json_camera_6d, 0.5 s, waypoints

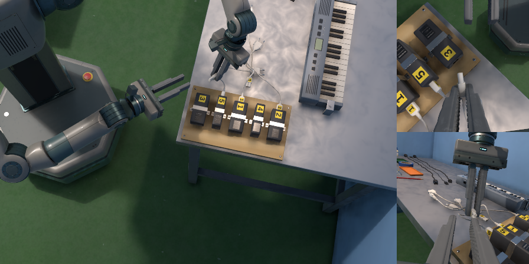R -50 -163 1636, 81 -43 39, 55 79 -27, 24. L 62 -193 1683, -25 49 83, -67 -71 22, 11. Camera 2430, 2 -30 -95
{"right": {"position": [-0.050, -0.163, 1.636], "rotation": [0.192, -0.437, -0.879, 0.553, 0.788, -0.271], "gripper": 0.024}, "left": {"position": [0.062, -0.193, 1.683], "rotation": [-0.700, 0.500, -0.510, -0.667, -0.712, 0.219], "gripper": 0.011}}

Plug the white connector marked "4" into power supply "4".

{"right": {"position": [-0.084, -0.156, 1.607], "rotation": [0.191, -0.436, -0.879, 0.557, 0.786, -0.269], "gripper": 0.024}, "left": {"position": [0.162, -0.166, 1.686], "rotation": [-0.369, 0.809, -0.459, -0.924, -0.374, 0.084], "gripper": 0.000}}
